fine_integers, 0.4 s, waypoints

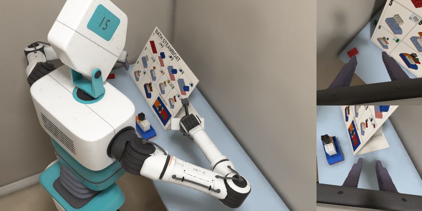R 444 -105 151, 45 46 -76, 71 -70 0, 37. L 497 355 151, 43 21 -87, 46 -89 1, 70. Base. Camera -416 -739 1433, 50 45 -74, 69 -72 2
44379,-10475,15096,-25139,-10513,-9193,3663,49748,35462,15053,-28562,-6999,-7429,6981,0,0,0

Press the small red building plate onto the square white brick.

44380,-10455,15089,-25137,-10514,-9192,3663,49428,42907,6377,-24897,-12319,-7566,6981,1,1,0
